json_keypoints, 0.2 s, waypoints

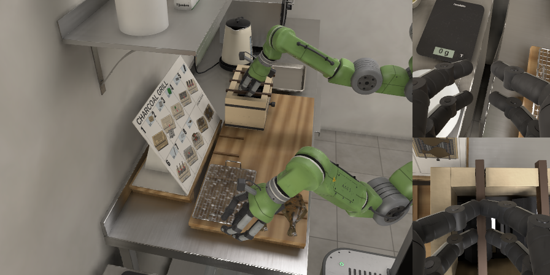R 643 -203 1085, 46 -10 -88, 0 -99 11, 0, tips 18 -7 140, 18 4 141, -18 10 146, -18 -10 146. L 568 430 1087, 63 14 -77, 21 -98 0, 17, tips 18 17 147, 18 -16 147, -18 -16 147, -18 16 147. Base. Camera 459 1048 1866, 20 -75 -62, -97 -24 -2
{"right": {"points": [588.1, -190.9, 1191.3, 642.8, -192.6, 1084.0, 642.9, -212.5, 1086.2], "thumb": [18.4, -6.6, 140.2], "index": [18.4, 3.7, 141.4], "middle": [-18.4, 9.9, 146.1], "ring": [-18.4, -9.6, 146.5]}, "left": {"points": [492.7, 413.2, 1179.0, 572.0, 411.4, 1087.1, 564.3, 447.6, 1087.1], "thumb": [18.4, 16.7, 146.5], "index": [18.4, -16.3, 146.7], "middle": [-18.4, -16.3, 146.7], "ring": [-18.4, 16.3, 146.7]}, "base": [0.0, 0.0, 0.000]}

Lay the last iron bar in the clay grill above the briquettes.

{"right": {"points": [587.9, -190.9, 1191.8, 642.6, -178.6, 1083.0, 642.7, -226.3, 1088.3], "thumb": [18.4, -23.3, 145.3], "index": [18.4, 22.9, 147.6], "middle": [-18.4, 15.6, 146.2], "ring": [-18.4, -15.6, 146.4]}, "left": {"points": [492.3, 413.3, 1179.2, 571.7, 411.4, 1087.3, 563.9, 447.9, 1087.4], "thumb": [18.4, 16.8, 146.5], "index": [18.4, -16.7, 146.8], "middle": [-18.4, -16.7, 146.8], "ring": [-18.4, 16.6, 146.8]}}
